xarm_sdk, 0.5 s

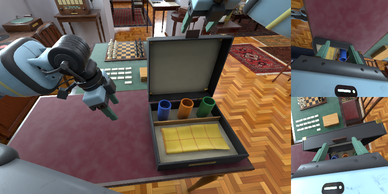R 675 -27 1186, 53 19 -83, 35 -94 1, 76. L 419 193 992, 11 -26 -96, 94 35 1, 60. Base. Head 15 46. Camera 185 21 1328, 67 18 -72, 26 -97 0
right.set_servo_cartesian([675.1, -27.1, 1186.4, 179.3, -34.3, 20.8])
right.set_gripper_position(588)
left.set_servo_cartesian([418.7, 193.2, 991.6, 179.3, 16.6, 110.4])
left.set_gripper_position(463)
base.move(0.0, 0.0, 0.0)
head.move(14.9, 46.0)

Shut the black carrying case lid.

right.set_servo_cartesian([692.8, -20.1, 1164.9, 179.3, -34.5, 20.8])
left.set_servo_cartesian([418.6, 192.9, 991.9, 179.3, 16.6, 110.4])
base.move(0.1, 0.0, 0.0)
